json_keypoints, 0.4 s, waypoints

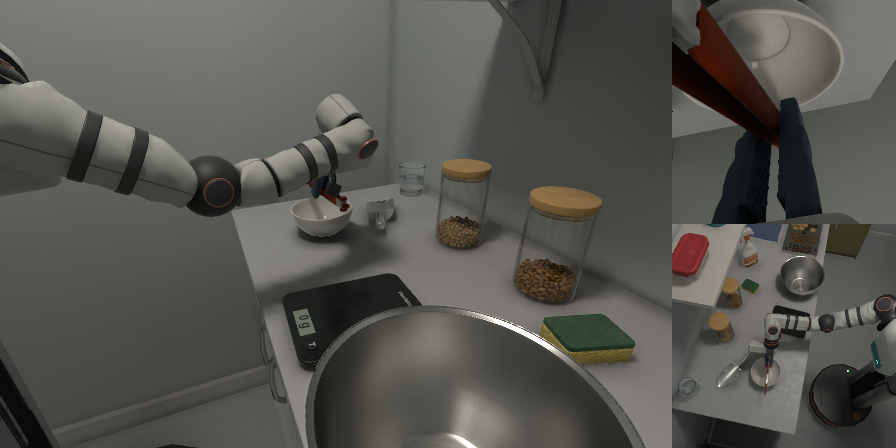R 567 -34 120, 9 54 -84, -99 15 -1, 11. Camera 159 -681 390, 52 74 -42, 81 -59 -3
{"arm": {"points": [557.1, -98.4, 220.5, 583.0, -36.4, 119.8, 551.9, -31.8, 119.5]}}

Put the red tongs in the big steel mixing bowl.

{"arm": {"points": [552.9, -246.4, 272.3, 574.9, -188.6, 169.0, 555.6, -192.5, 164.6]}}
